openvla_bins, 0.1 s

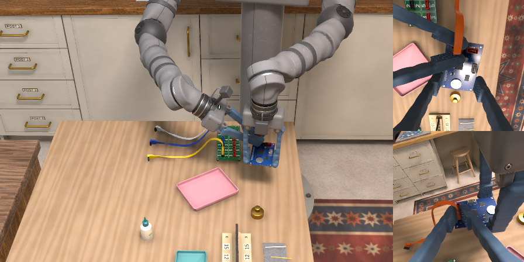R 167 20 1515, 85 48 20, -19 64 -74, 5. L 171 72 1476, 3 78 63, 98 11 -19, 59. Camera 1091, -3 -78 -63

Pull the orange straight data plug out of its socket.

128 127 129 116 127 130 0 128 128 128 128 128 128 103
